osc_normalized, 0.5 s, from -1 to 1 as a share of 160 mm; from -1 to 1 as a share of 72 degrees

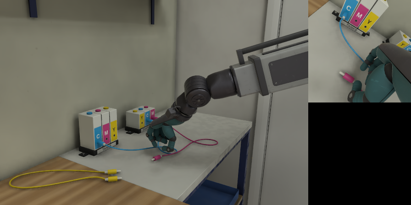R 510 376 29, -1 7 -100, 99 13 0, 9, tips 17 28 104, 18 68 105, 6 36 87, -9 32 78, -18 32 70. Base. Camera -106 859 378, 78 -58 -24, -60 -80 0

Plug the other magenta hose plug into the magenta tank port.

[0.003, 0.035, -0.206, -0.001, -0.001, -0.003, 0.81, 0.000, 0.000, 0.000, 0.000, 0.000, 0.000, 0.000, 0.000, 0.000, 0.000, 0.000, 0.000, 0.000, 0.000, 0.000, 0.000, 0.000, 0.000]
